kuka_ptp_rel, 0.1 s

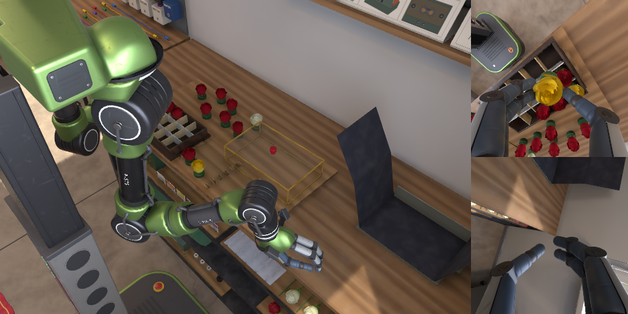R joints 58 -16 138 0 -110 0, 280 -536 247, 42 -66 -62, 33 -52 79, 13, tips 0 -15 146, 12 14 146, -12 14 147. L joints 28 -5 118 -13 -74 -161, 425 426 156, 1 0 -100, 68 73 0, 39, tips 0 28 145, 12 -29 147, -12 -28 146. Torso joints 780. Base. Camera -203 -835 1164, 46 53 -71, 74 -68 -3

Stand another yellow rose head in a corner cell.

R: GRIP(12.2)
L: PTP_REL {A1 0.64, A2 -0.42, A3 -0.89, A4 0.34, A5 1.39, A6 -0.39}
L: GRIP(24.3)
